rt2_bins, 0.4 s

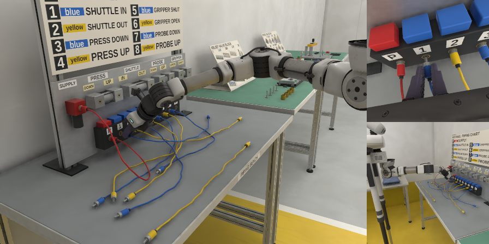R 960 101 83, 71 0 -71, -1 -100 0, 14. Base. Camera 231 880 488, 50 -80 -33, -85 -53 -3

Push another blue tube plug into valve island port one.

0 140 128 128 128 128 128 255 128 128 128
